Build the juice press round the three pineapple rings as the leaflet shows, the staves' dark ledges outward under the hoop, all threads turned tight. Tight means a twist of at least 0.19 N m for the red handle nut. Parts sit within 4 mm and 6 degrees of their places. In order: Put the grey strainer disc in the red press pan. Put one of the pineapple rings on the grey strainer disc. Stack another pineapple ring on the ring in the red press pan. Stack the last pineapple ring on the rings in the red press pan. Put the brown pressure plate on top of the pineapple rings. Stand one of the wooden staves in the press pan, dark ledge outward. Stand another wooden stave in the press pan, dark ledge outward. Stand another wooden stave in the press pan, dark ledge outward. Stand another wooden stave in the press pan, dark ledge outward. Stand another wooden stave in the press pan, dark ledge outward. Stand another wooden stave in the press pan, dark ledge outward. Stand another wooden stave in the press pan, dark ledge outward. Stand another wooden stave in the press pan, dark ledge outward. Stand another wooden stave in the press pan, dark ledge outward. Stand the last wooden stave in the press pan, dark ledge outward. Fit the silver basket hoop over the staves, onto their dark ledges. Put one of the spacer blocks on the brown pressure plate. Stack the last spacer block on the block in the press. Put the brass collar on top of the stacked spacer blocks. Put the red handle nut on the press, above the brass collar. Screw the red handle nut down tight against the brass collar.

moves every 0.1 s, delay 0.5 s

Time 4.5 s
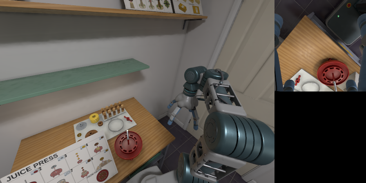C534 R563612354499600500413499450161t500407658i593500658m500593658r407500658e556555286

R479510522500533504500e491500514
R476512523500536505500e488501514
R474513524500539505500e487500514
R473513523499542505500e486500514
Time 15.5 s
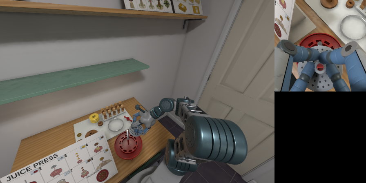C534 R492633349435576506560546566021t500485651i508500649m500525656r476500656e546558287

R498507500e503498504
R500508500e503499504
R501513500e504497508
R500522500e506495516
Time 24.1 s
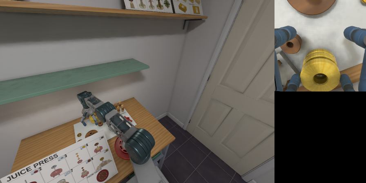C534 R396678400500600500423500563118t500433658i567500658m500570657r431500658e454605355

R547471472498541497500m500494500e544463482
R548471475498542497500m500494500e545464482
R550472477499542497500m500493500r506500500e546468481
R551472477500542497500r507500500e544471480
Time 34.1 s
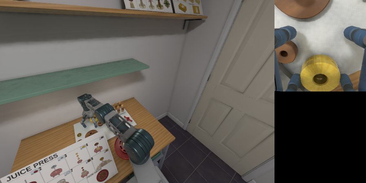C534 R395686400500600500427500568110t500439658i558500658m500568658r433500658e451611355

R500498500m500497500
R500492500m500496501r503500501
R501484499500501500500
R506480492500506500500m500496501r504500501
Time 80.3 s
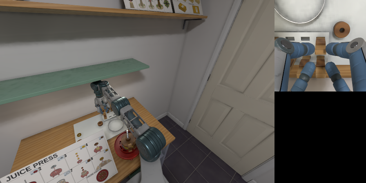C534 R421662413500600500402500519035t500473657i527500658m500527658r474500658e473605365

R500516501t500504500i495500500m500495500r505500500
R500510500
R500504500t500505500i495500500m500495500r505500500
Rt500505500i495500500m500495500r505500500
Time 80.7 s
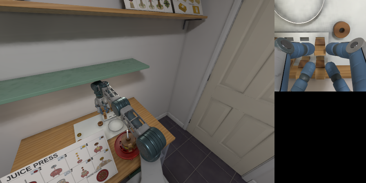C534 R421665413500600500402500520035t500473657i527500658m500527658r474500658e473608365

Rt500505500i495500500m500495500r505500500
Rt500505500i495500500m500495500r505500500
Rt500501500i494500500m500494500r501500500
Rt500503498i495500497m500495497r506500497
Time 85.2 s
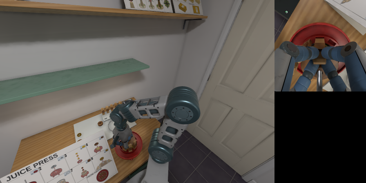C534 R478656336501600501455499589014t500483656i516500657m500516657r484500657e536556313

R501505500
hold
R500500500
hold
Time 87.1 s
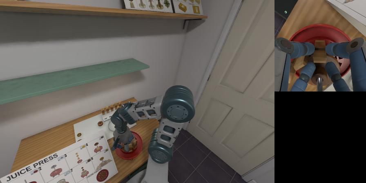C534 R478661336501600501455499589035t500473658i526500657m500526657r474500657e533555314

R482478511498486499500
R485484518498484500500
R490492529497483501500
R494500537497484501500
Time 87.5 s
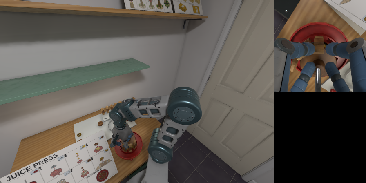C534 R476652336500600501452499588034t500474657i526500657m500527657r474500657e537556313

R495509545496486500500e474503523
R494516549496489500500e471507531
R493520551497491500500e470510535
R492520550498493499500
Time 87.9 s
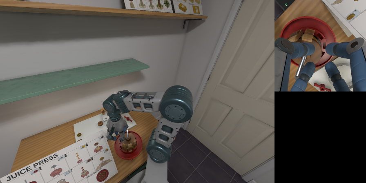C534 R469644342501600498434502575034t500474657i526500657m500527657r474500657e532556314

R491520550497493499500
R491520550497493499500
R490520550497493500500
R490520549497493500500
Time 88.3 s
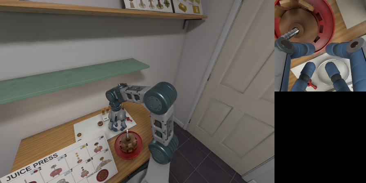C534 R466649364502600491420507559034t500474657i526500657m500527657r474500657e517558327

R490518550498493500500
R490515550498493500500
R490508549499493500500
R490500548501492501500
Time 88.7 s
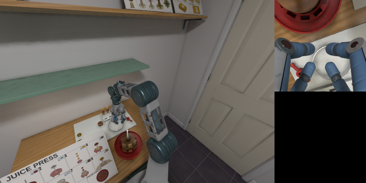C534 R462658385505599485414512549034t500474657i526500657m500527657r474500657e504567345

R488494546503492502500
R487491543505492502500
R486493539507492503500e486532516
R485495533510491505500e498533513
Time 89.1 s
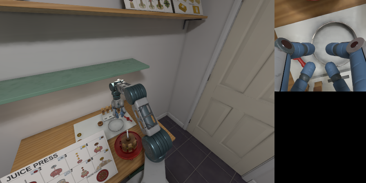C534 R459664404507598481410514540034t500474657i526500657m500527657r474500657e496577358

R488498524511492505500
R492501514509495504500
R495503505506497503500
hold
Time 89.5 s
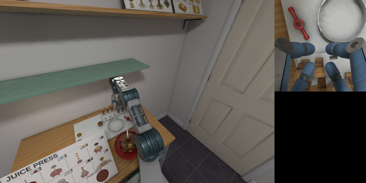C534 R454661425505599487404509528034t500474657i526500657m500527657r474500657e486594371

R499500500
hold
hold
hold
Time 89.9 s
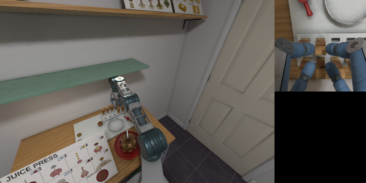C534 R450661432501600500402501519034t500474657i526500657m500527657r474500657e489605374

R501507500
R501515501
R500519501
R500517500t500505500i496500500m500496500r505500500
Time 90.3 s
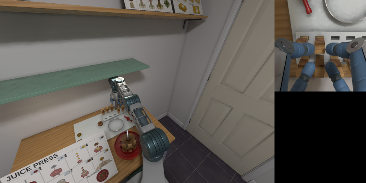C534 R449662432500600500402500519034t500474657i526500657m500527657r474500657e489606374

R500510499
Rt500505500m500496500r505500500
Rt500505500i496500500m500496500r505500500
Rt500505500i496500500m500496500r505500500
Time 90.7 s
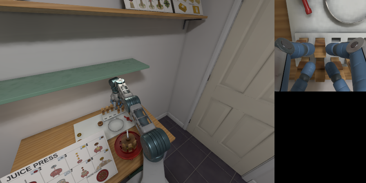C534 R450667432500600500402500519034t500474657i526500657m500527657r474500657e490611375

Rt500505500i496500500m500496500r505500500
Rt500499500i496500500m500496500r499500500
Ri496500500m500495500r499500499
Rt500504499i498500499m500497499r505500498
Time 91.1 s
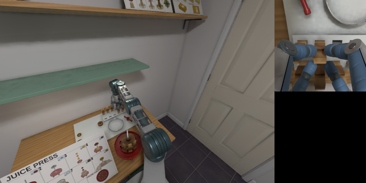C534 R450669432500600500402500519023t500480657i522500657m500522657r479500657e490613375

Rt500510496i490500495m500490494r514500494
Rt500515493i483500490m500482489r521500490
Rt500515492i480500488m500480488r522500488
R500499500m500481490r521500489
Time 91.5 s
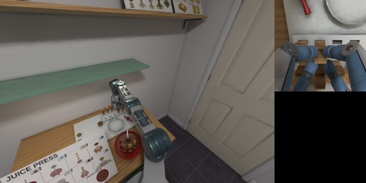C534 R450669432500600500402500519019t500481658i518500657m500518658r480500658e490613375

R500492500m500482490
R500485500i481500490
R501482498498502501500
R504485495496505502500
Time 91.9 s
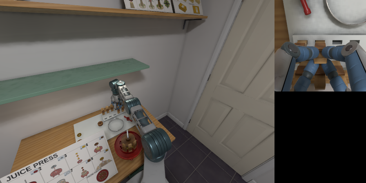C534 R450669432500600500402500519014t500484657i517500656m500516656r483500657e490613375

R511493487494511505500
R517500478492517508500
R519500471493522509500
R517497465496525507500
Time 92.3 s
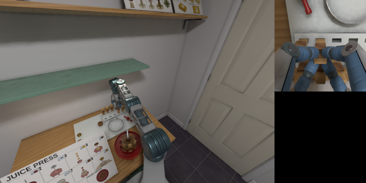C534 R450664432499600499402500521013t500484657i517500656m500516656r483500657e490606374

R513491454497527503500
R509486444497529499500
R503485437497530496500
R501487434497529494500
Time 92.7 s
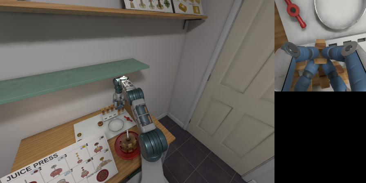C534 R455663424489599491410494543013t500484657i517500656m500516656r483500657e498587369

R500488433497529493500i482501490m501482490r521501488
R500489433497530493500i482501490m501483491r521501488
R500489433498530493500i482501490m501483491r521501488
R500489434498529493500i482501490m501483491r521501488
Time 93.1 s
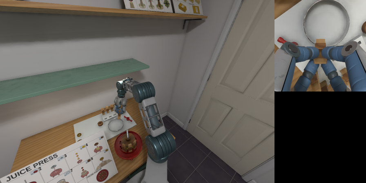C534 R459658402485599494436495577013t500484657i517500656m500516656r483500657e508568350

R502491437498527494500i482501490m501483491r521501488
R506495443499524495500i482501490m502483491r521501488
R513502453500518496500i482501490m502483491r521501488
R517508463500512497500i482501490m502483491r521501488
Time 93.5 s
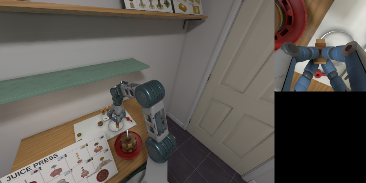C534 R460654377491600497470500595013t500484657i517500656m500516656r483500657e512560335

R518510474499506498500i482502490m502483491r521502488
R516509484499502499500i482502490m502483491r521502488
R510505492i482502490m502483491r521502488
R503502497500500499500i482502490m502483491r521502488
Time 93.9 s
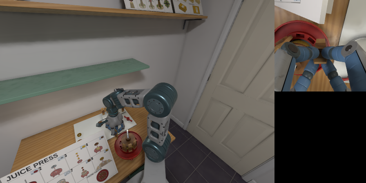C534 R464651349498600500511500599014t500484657i517500656m500516656r483500657e522555317

Ri482502490m502483491r522502488
Ri482502490m502483491r522502488
Ri482502490m502483491r522502488
R500501500i482502490m502483491r522502487
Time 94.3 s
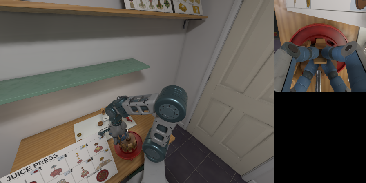C534 R470655341500600500516500599014t500484657i517500656m500516656r483500657e528556315

R500502500499501500500i482502490m502483491r522502487
R500503500i482502490m502483491r522502487
R500503500i482502490m503483491r522502487
R500504500i482502490m503483491r522502487
R500506500i482502490m503483491r522502487e499499505
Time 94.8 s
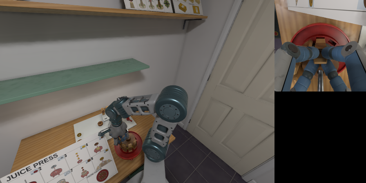C534 R470655341500600500516500599014t500484657i517500656m500516656r484500657e528556315

R501507500i482502490m503483491r522502487
R501508500i482502490m503483491r522502487
R500509500i482502490m503483491r522502487
R499509500i482503490m503483491r522502487
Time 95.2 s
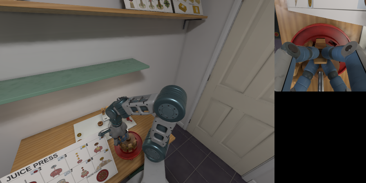C534 R470656341500600499517501598014t500484657i517500656m500516656r484500657e527555315

Ri482503490m503483491r522502487
R500501500i482503490m503483491r522503487
Ri482503490m503483491r522503487
Ri482503490m503483491r522503487
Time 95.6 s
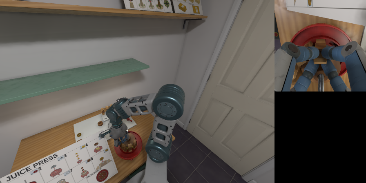C534 R471660341500600499517501598014t500484657i517500656m500516656r484500657e525555317

Rt501511495i486502493m502487494r517502491
Rt500504498i495501498m501496498r506501497
Rt500499500i501500500m500501500r499500500
Rt500497500i503500500m500503500r497500500
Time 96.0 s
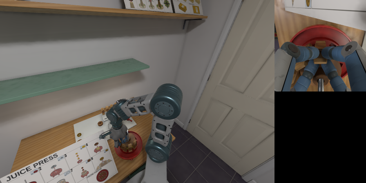C534 R471661341500600499517501598014t500484657i517500657m500517657r483500657e525555317

Rt500495500i505500500m500505500r495500500
Rt500491500i509500500m500509500r492500500
Rt500491500i507500501m500507501r492500500
Rt500496500i504500500r496500500
R500499500i501500500
R500492500
R500485501
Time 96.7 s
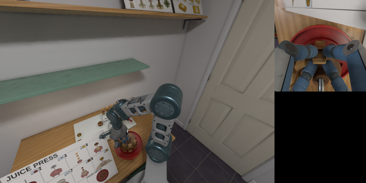C534 R471661341500600499517501598026t500478657i523500657m500522657r478500657e525555317

R498483502
R496484504500501500500
R490486509
R485488514499499499500
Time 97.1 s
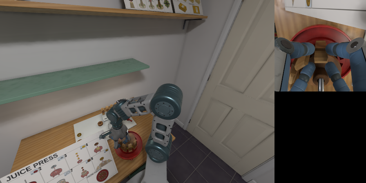C534 R471661341500600499517501598034t500473657i526500657m500526658r473500657e525555317

R481492521499493499500
R480497528500487499500
R481503537501480500500
R481509545501475501500e471508526
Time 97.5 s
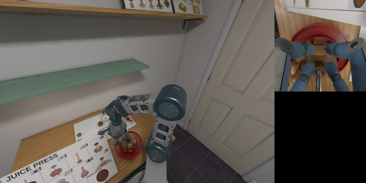C534 R468653343500600499518501598034t500473657i526500657m500526658r473500657e527555316

R478513551501472501500e468513531
R475516553502472501500
R472517553502473500500
R472517554502473500500
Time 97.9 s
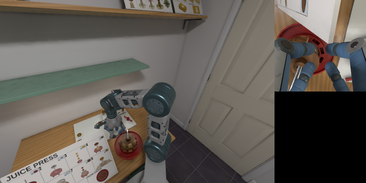C534 R460651355501600499500501600034t500473657i526500657m500526658r473500657e516556322

R473517555503473500500
R473517554503473500500
R473514553502474500500
R473509553502474500500
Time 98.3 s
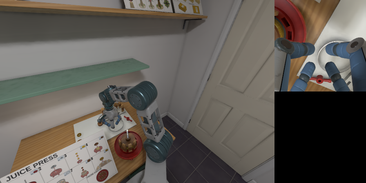C534 R449658377501600499459501591034t500473657i526500657m500526658r473500657e500563336

R474501553503474500500
R474493552504474501500
R477489549506476503500
R481489544508479505500
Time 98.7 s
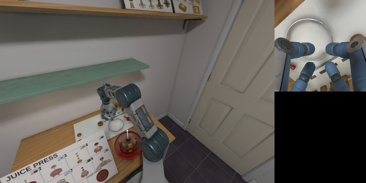C534 R437664400502600501427500568034t500474657i526500657m500526658r473500657e484575351

R486492533508484505500
R490497522507489504500
R493499512
hold
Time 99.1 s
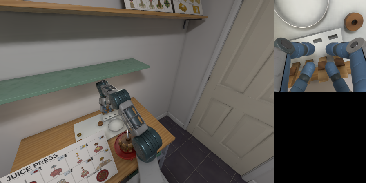C534 R427663422499600505407497536034t500474657i526500657m500526658r473500657e472591362

hold
hold
R501505500500499500500
R500510500
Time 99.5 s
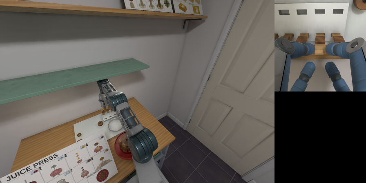C534 R422661433492599512402490519034t500474657i526500657m500526658r473500657e469598366

R500513501
R500514500e503505501
R500514499e504506501
R500511500t500505500i496500500m500495500r505500500e502503500
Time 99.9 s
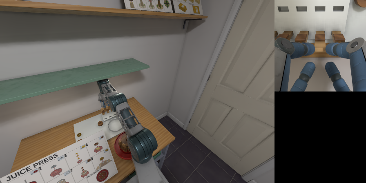C534 R422662433492599513402489518034t500474657i526500657m500526658r473500657e469598366

R500506500e501501500
Rt500505500i496500500m500494500r505500500
Rt500505500i496500500m500494500r505500500
Rt500505500i496500500m500494500r505500500
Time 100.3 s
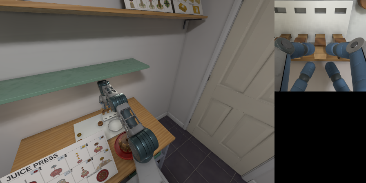C534 R422667433492599513402490518034t500474657i526500657m500526658r473500657e470599366

Rt500505500i496500500m500494500r505500500
R500500500t500499500i496500501m500497500r501500500
Rt500504497i493500497m500492496r508500496
Rt500510494i486500492m500485491r515500491
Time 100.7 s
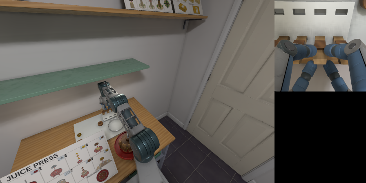C534 R422669433492599513402489518023t500479657i522500657m500521658r478500657e470600366

Rt500514493i480500488m500479487r521500488
R500499500
R500492500m500481489
R500485500501500501500
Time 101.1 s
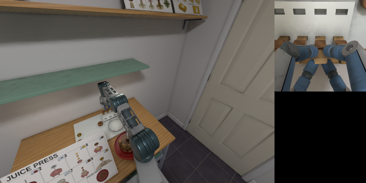C534 R422669433492599513402489518016t500482657i519500658m500517658r481500658e470600367

R503482499501498503500
R507484496502495505500
R518492488504490508500
R528498478505485511500
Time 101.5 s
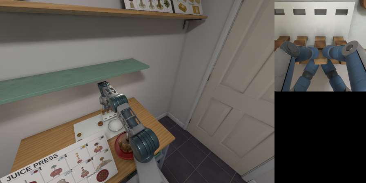C534 R422668433492599513402489518013t500484656i518500657m500515657r483500657e470600366

R539497468504484508500
R543494461502485503500
R544492456501485498500
R547492456500486495500e541475468
